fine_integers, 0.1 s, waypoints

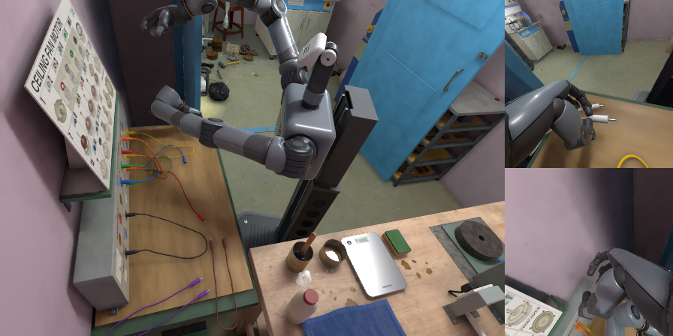R 629 -93 505, 49 66 -57, 67 -71 -24, 18, tips 17 23 107, 26 70 109, 6 44 75, -13 40 66. L 479 -166 55, -25 26 -93, 47 88 12, 0, tips 16 -34 107, 24 -50 109, 6 -45 64, -13 -42 57. Base. Camera 258 825 951, -5 -67 -74, -98 -9 16
62941,-9312,50547,-22744,-7453,-10275,1802,1748,2255,10730,2610,7028,10897,560,4385,7467,-1308,3992,6639,47874,-16646,5520,-6531,-27358,-2863,0,1644,-3366,10738,2417,-4984,10875,560,-4508,6386,-1347,-4198,5698,0,0,0

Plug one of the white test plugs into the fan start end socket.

62913,-9219,50548,-22756,-7419,-10270,1794,1761,2317,10757,2637,6993,10852,560,4394,7453,-1327,3990,6650,43288,-12566,8912,-10358,-26769,-5580,0,1849,-4071,10439,2418,-4386,10476,560,-4517,6388,-1347,-4298,5698,7,0,6
